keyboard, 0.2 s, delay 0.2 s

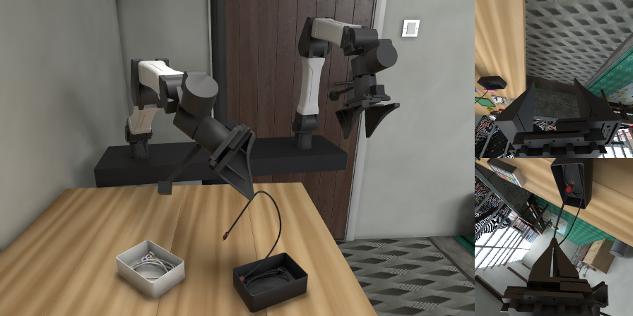R 18 268 539, 78 53 -34, 7 47 88, 1. L 324 247 860, 8 93 -36, 92 7 40, 75. Camera 1249, 0 34 94, 100 0 0

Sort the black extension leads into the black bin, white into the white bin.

R> d9 f8 s3 k1 q2 l2 x1
